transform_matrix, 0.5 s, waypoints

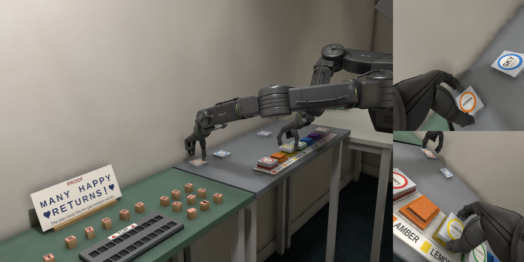R 435 75 50, 0 0 -100, 100 -1 0, 49, tips 12 9 105, 20 70 105, 5 71 105, -8 35 47, -18 35 42. L 684 348 41, 0 0 -100, -98 21 0, 65, tips 12 0 105, 20 -78 106, 5 -78 105, -8 -34 55, -18 -33 50. Base. Camera -230 1364 555, 64 -71 -29, -75 -66 -5
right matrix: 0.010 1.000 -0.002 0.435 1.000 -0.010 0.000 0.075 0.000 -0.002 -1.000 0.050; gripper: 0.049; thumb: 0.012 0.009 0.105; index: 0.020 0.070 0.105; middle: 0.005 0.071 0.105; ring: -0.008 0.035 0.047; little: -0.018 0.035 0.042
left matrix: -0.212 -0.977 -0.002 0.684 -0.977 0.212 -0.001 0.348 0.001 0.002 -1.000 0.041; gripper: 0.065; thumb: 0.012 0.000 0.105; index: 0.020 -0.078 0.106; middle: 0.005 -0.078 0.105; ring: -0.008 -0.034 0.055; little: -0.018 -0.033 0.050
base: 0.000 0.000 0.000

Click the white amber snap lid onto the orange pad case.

right matrix: 0.025 1.000 -0.003 0.436 1.000 -0.025 -0.001 0.074 -0.001 -0.003 -1.000 0.029; gripper: 0.034; thumb: 0.016 0.053 0.088; index: 0.018 0.046 0.100; middle: 0.005 0.048 0.098; ring: -0.008 0.036 0.047
left matrix: -0.205 -0.979 -0.003 0.683 -0.979 0.205 -0.002 0.348 0.003 0.002 -1.000 0.014; gripper: 0.058; thumb: 0.012 -0.003 0.105; index: 0.020 -0.075 0.106; middle: 0.005 -0.072 0.105
